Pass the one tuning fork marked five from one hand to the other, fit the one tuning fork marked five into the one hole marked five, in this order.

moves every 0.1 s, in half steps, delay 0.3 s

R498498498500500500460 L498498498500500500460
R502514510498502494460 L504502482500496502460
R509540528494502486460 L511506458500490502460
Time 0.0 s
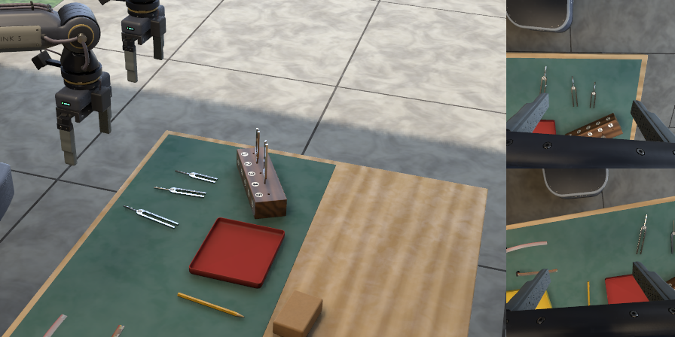C533 R432703578500600500536500593110e358638552 L449706662500600500537500593110e371634667

R515564548490504480500 L523512434502484504500
R521578558488506476460 L528516417502480506460
R523584564487506472460 L532518407500478508460
R523584566487506472468 L532518405500476506467
R523582566487506472500 L532516407500476506500
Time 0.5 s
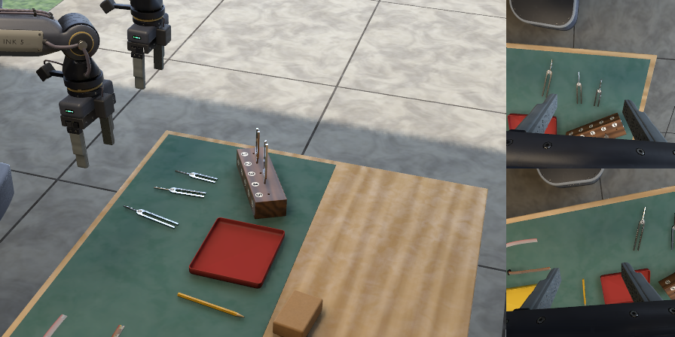C533 R435713585510599495539501592073e358639556 L452708653497600501529500596080e376635666

R523582564487506472500 L532516407502476506500
R523582564487506472500 L532516407500478506500
R523584564487506470500 L530518407500478508500
R523584564487506468500 L526516417500480506500
R523578562485506468500 L521512436502484504500
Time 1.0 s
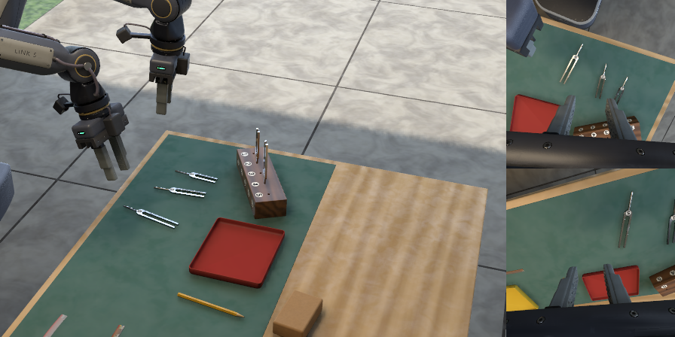C533 R442735601532593482544502590034e360645576 L461713629491600501508500600040e393639658

R519570556487506472500 L513506458500490502500
R515558546492504478500
R509536528494502486500
R502516512 L496498498
hold
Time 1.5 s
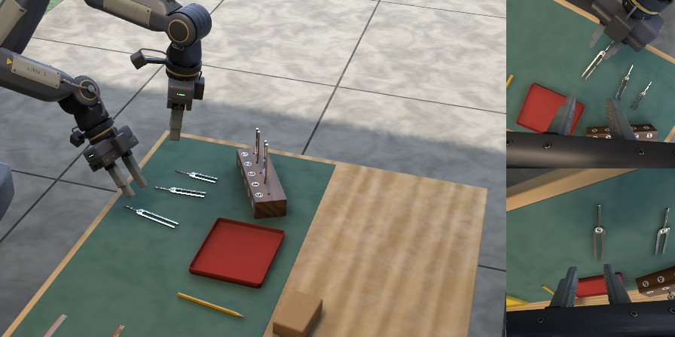C533 R448755617552580470549501587034e358664603 L468716613486599499494500600040e406645647

hold
hold
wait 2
R496496500 L496494500
hold
R496496498 L496496498
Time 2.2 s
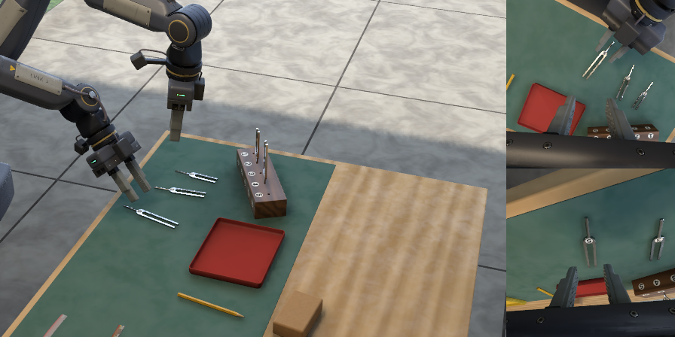C533 R449759620555577468550500587034e357671609 L468716613486599499494500600040e406646647

R496498498
hold
R500504498
R508522494500500498500
R514540490
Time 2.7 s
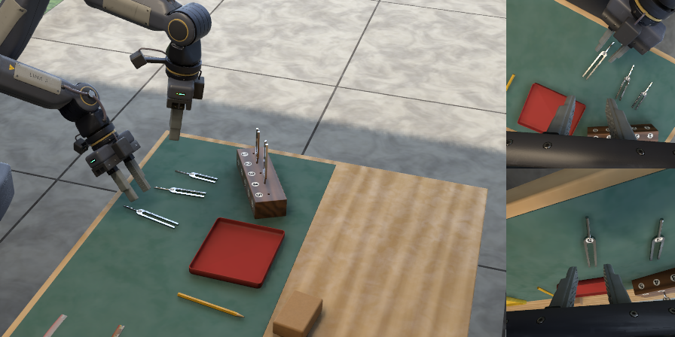C533 R448759620555577468550500587034e357671609 L467716613486599499494500600040e406645647

R514544490
R508534492
R502526496
R500518498
hold
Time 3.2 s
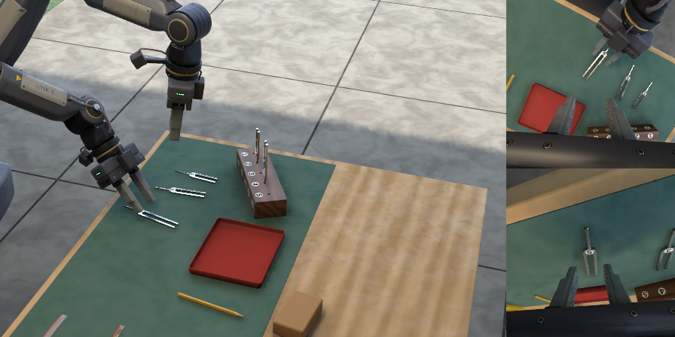C533 R451766618556576468550500587034e360675610 L468716613486599499494500600040e406645647

hold
R496498500500500500466
hold
hold
hold
hold
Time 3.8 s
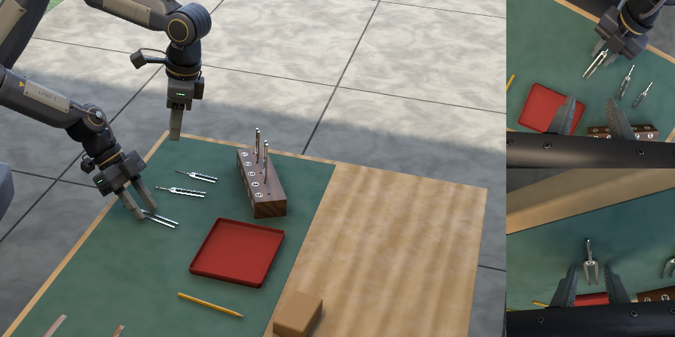C533 R451770618556576468550500587034e361678611 L467716613486599499494500600040e406645647

hold
hold
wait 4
Re518492484
R498500498e531486469
Re539484461
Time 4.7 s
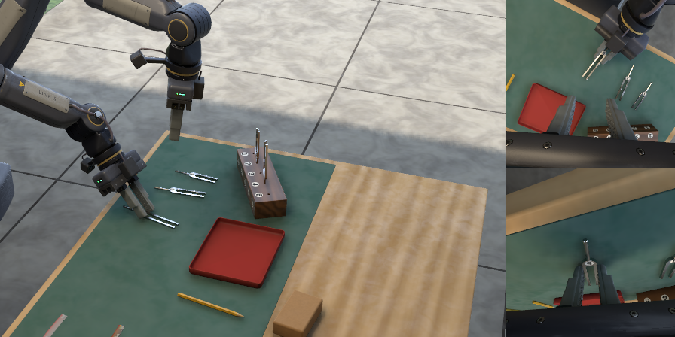C533 R451770618556576468550500587017e361678611 L467716613486599499494500600040e406645647

Re541488459
Re543490455
Re543494453
Re545498451
Re545504451
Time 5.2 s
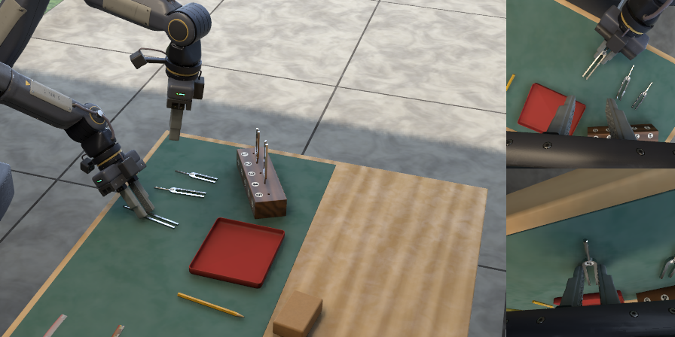C533 R451770618556576468550500587017e367675604 L467716613486599499494500600040e406645647

Re547508449
Re547514449
Re545518449
Re543524449
Re543530449
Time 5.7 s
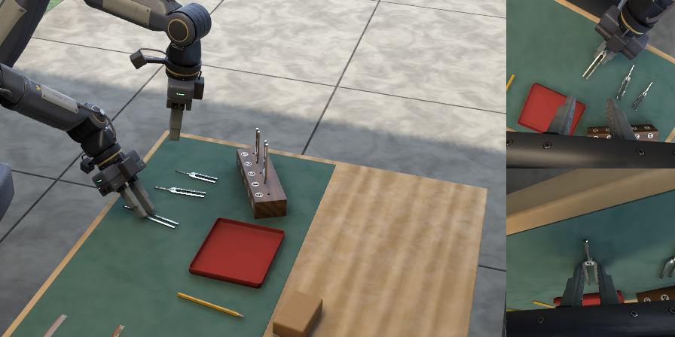C533 R451770618556576468550500587017e378674592 L467716613486599499494500600040e406645647

R498500500e541536451
R500488498500500498500e531526457 L496498498
R500466494500496492500e511496468 L496498492
R500452492498490486500e492468484 L494498488
R502450490494484476500e482458492 L494498486
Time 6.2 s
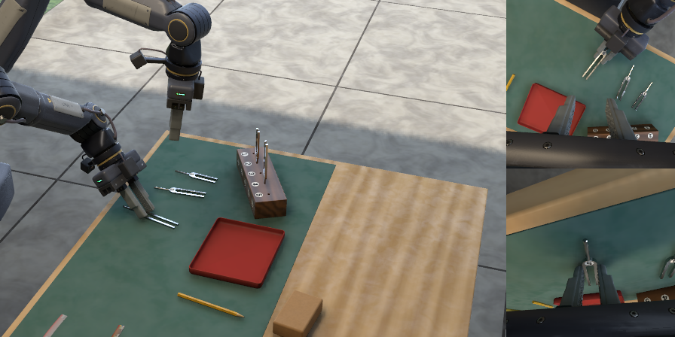C533 R451770618556576468550500587017e389681579 L467716613486599499494500600040e406645647

R504456488493482470500 L494498486
R506458484491480468500 L496500484
R506458482491480468500 L494498484
R506460480491480468500 L494498484
R508460478493480468500 L494498484
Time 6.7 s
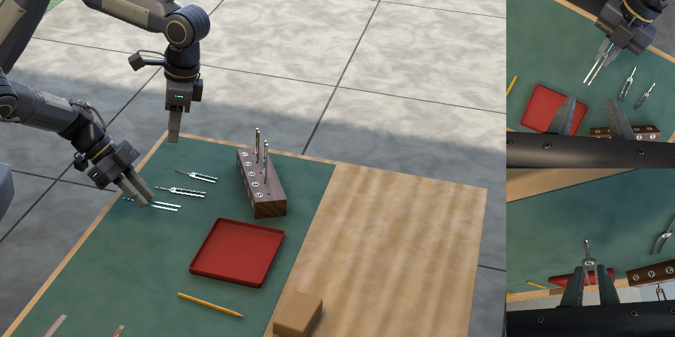C533 R453760616570566472541496591017e388674574 L467716610486599499494500600040e406645646

R510460478493480468500e498486482 L494500484
R508460476491480468500 L494500486
R508460476491480468500 L494500488
R508462478491480468500 L496498488
R510460478493480468500 L496498490
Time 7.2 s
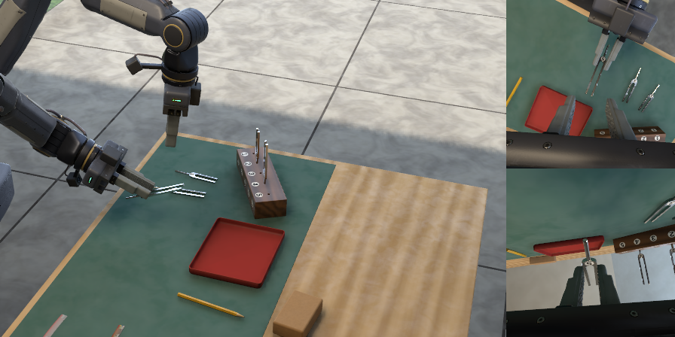C533 R455750611589541483522493597017e384667572 L466716606486599499494500600040e406646645

R510460478493478466500 L496498490
R508460478493480468500
R504468484494484474500
R500480492496490486500
hold
